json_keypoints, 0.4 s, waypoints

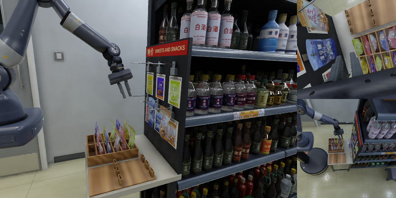R 563 1 1043, 28 -28 -92, -96 -1 -29, 19. Camera 370 -758 1203, 37 90 -22, 93 -37 3
{"arm": {"points": [528.9, 34.5, 1153.4, 581.6, 1.5, 1048.9, 544.4, 1.1, 1037.5]}}

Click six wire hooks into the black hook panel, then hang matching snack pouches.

{"arm": {"points": [400.7, 66.5, 1071.9, 450.4, 33.3, 965.7, 408.8, 33.0, 955.0]}}
